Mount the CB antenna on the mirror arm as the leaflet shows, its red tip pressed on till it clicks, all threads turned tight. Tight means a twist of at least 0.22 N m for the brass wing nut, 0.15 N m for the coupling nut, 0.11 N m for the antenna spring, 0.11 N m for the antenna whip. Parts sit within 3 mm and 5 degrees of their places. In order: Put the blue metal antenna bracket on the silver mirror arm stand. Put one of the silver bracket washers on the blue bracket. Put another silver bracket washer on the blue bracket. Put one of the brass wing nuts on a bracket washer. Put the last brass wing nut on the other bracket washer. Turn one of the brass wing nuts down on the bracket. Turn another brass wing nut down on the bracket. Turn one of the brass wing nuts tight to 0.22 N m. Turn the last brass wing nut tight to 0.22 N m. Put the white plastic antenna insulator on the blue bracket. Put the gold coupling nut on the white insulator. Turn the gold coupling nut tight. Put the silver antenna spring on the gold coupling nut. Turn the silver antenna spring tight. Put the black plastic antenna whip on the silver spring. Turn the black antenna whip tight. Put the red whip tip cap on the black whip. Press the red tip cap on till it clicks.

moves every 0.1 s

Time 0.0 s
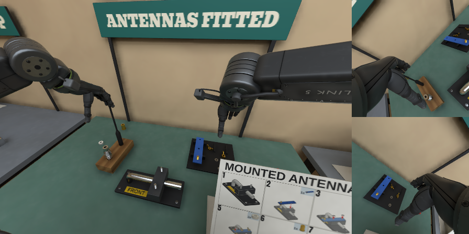C534 R537565335500600500535500594081t513490603i518589604m503590605r489590602l476588586e584507261 L439559345500600500465500406081t513510603i518411604m503410605r489410602l476412586e382538270 E520533

R501499498 L501499498
E490506
E465522
E432543
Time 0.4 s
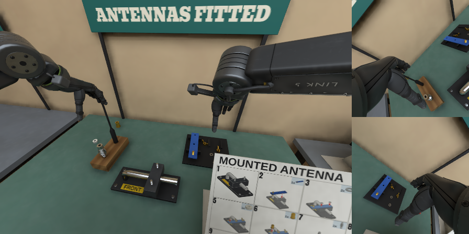C536 R529563337500600500528500596081t513490603i518589604m503590605r489590602l476588586e581506267 L430558340500600500472500404081t513510603i518411604m503410605r489410602l476412586e379537262 E516536

E403561
E391569
E399563
R501500499 E428545
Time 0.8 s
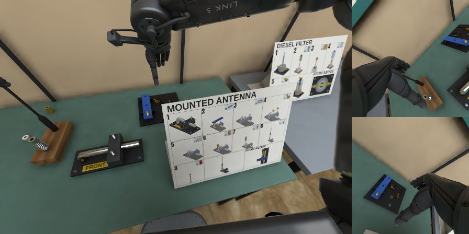C552 R480558342500600500486500599081t513490603i518589604m503590605r489590602l476588586e557501300 L390552304500600500515500401081t513510603i518411604m503410605r489410602l476412586e376531211 E491552

hold
hold
hold
hold
L501499499
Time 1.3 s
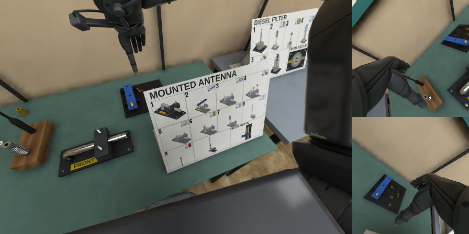C555 R470557340500600500476500597081t513490603i518589604m503590605r489590602l476588586e550500305 L383551294500600500524500403081t513510603i518411604m503410605r489410602l476412586e378530200 E486555

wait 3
Li501500500r500509501l500502501
Lm501500500r500536496l502520506
Li502500500m502500500r502554473l505545497
Lr502545457l506552474
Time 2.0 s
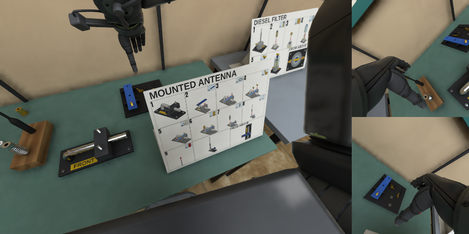C555 R470557340500600500476500597081t513490603i518589604m503590605r489590602l476588586e551500306 L383551294500600500524500403081t513510603i519411604m504410605r489445598l478433591e378530200 E486555

Lr502522461l504535460
Lr501504479
Ll500501487
Li500501500r500500496l500499495
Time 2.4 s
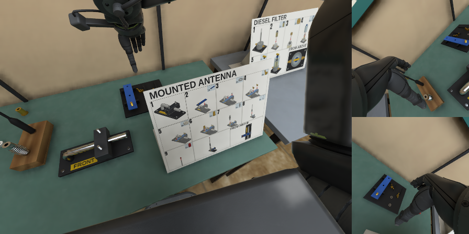C555 R470557340500600500476500597081t513490603i518589604m503590605r489590602l476588586e551500306 L383551294500600500524500403081t513511603i520411604m505410605r492467559l482468553e378530200 E486555

L512506497500503500500t500494501i500509501m500506500e503495495
L529516494500508500500t500489501i500514501m500512500e506491490
L545525491500514500500t500489501i500513501m500512500e506494488
L555531489500517500500t500492500i500505500m500510500
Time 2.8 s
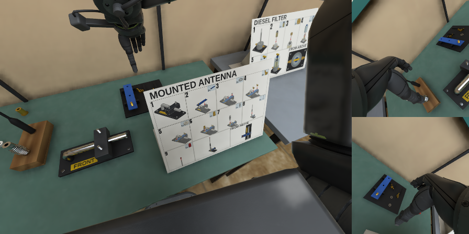C555 R470557340500600500476500597081t513490603i518589604m503590605r489590602l476588586e551500305 L390555293500600500517500401066t513501604i520424605m505421605r492467556l482467550e380528198 E486555

L559534490500520500500t500495500i500503500m500505500e497512498
L560535493500522500500t500496500m500502500r500500499e492518508
L558536501500523499500t500484500i500509500m500507499r500500498l501500498e484531523
L557536510500524499500t500493500i500502500m500503500r500500499l501500500e477558548
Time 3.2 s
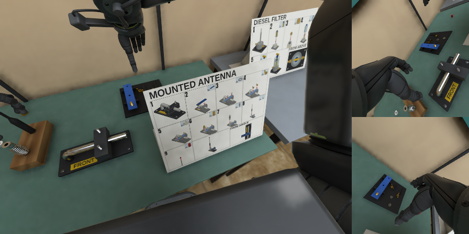C555 R470557340500600500476500597081t513490603i518589604m503590605r489590602l476588586e550500306 L409566291499600500494500400054t513494605i520428606m505426605r492467555l482467550e377532199 E486555

L551535521500524499500t500501500i500499500m500501500e477592572
L546532531500524499500m500497501r500500501l500500501e487599583
L540529540501524499500i500497500m500498500e501579582
L537527546501525500500e509549574
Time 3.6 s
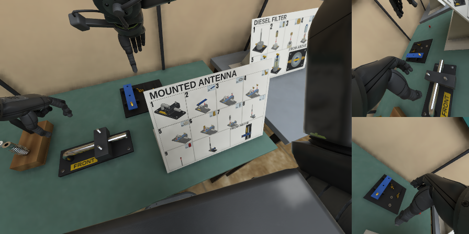C555 R470557340500600500477500597081t513490603i518589604m503590605r489590602l476588586e551500305 L424578299501600500467500406054t513494605i520427606m505427605r492467555l482467550e372560223 E486555

L534525550501525501500e511526565
L529523552501525501500e513512559
L524522555501524500500e514502555
L520521557501524500500e516498553
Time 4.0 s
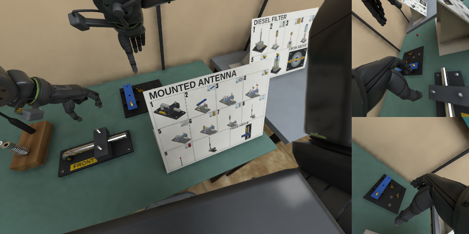C555 R470557340500600500477500597081t513490603i518589604m503590605r489590602l476588586e550499305 L433586316500600499442499419055t513495605i520426606m505427605r492467556l482467550e376567243 E486555

L519521559501524500500e521501554
R501499499 L518521560501524500500e526499556
L518522561502523500500e531502555
L518524562502522500500e537502556
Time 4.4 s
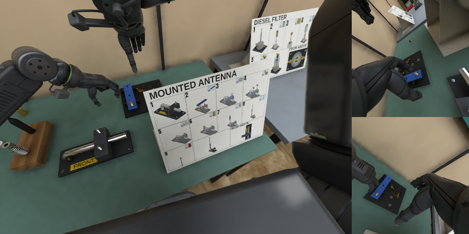C555 R470557340500600500477500597081t513490603i518589604m503590605r489590602l476588586e550499305 L440593336500600498422499438056t513495605i520426606m505427605r492467556l482467550e384567261 E486555

L517527561502521500500e542500555
L516530560502520500500e548500553
L514534550502517500500
L510539536502513500500
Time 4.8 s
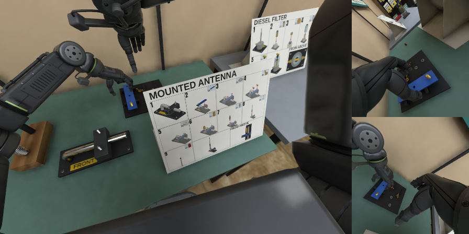C555 R470557340500600500477500597081t513490603i518589604m503590605r489590602l476588586e550499305 L445603355501600499409500458056t513495605i520426606m505427605r492467556l482467550e399568279 E486555

L506533520
L501521509
L499509503501501501500
hold
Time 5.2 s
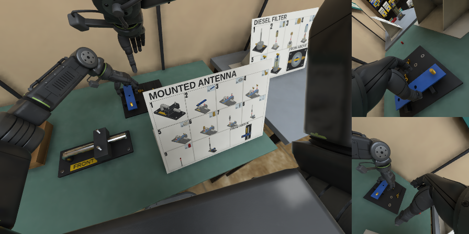C555 R470557340500600500476500597081t513490603i518589604m503590605r489590602l476588586e550499305 L447611360500600500407500465056t513495605i520426606m505427605r492467556l482467550e405570283 E486555

hold
hold
L500506499501499500500
L499513499
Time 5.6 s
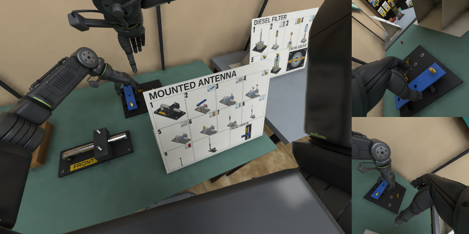C555 R470557340500600500476500597081t513490603i518589604m503590605r489590602l476588586e550499305 L447612361500600500406500465056t513495605i520426606m505427605r492467556l482467550e406570283 E486555

L499518499
L500518499
L501514499
L501510499
